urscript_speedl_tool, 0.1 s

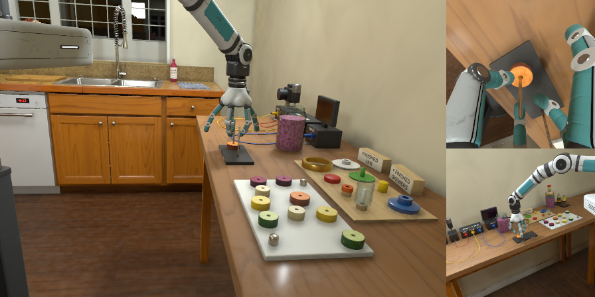R 52 265 1063, 0 100 0, 22 0 -98, 42, tips 0 -28 145, 90 -29 144, 14 26 146, -19 23 146, -91 -29 144. Camera 341, 2 30 95, 100 -5 0

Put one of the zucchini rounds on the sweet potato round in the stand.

speedl(in_tool([0.004, 0.074, -0.211, 0.00, 0.00, 0.00]), a=5)
rq_move(177)
set_thumb([0.000, 0.000, 0.000])
set_index([0.022, -0.012, -0.016])
set_middle([0.000, 0.000, 0.000])
set_ring([0.000, 0.000, 0.000])
set_little([-0.020, -0.002, -0.016])
